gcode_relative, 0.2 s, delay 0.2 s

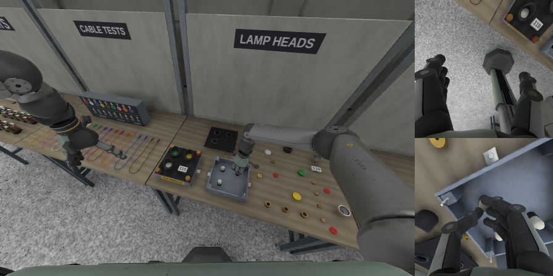R 572 -196 65, -1 0 -100, -80 60 0, 4, tips 0 -10 145, 23 4 145, 0 12 147, -23 5 145. L 425 381 391, -1 0 -100, 17 -98 0, 126, tips 0 76 145, 23 -74 147, 0 -74 147, -23 -74 147. Base. Camera 136 0 801, 69 -1 -73, -1 -100 0

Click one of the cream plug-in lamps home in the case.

T1 G91 G1 X-0.3 Y0.0 Z-7.2 A0.0 B0.0 C0.0 S3.1
T2 G91 G1 X-0.3 Y0.2 Z0.1
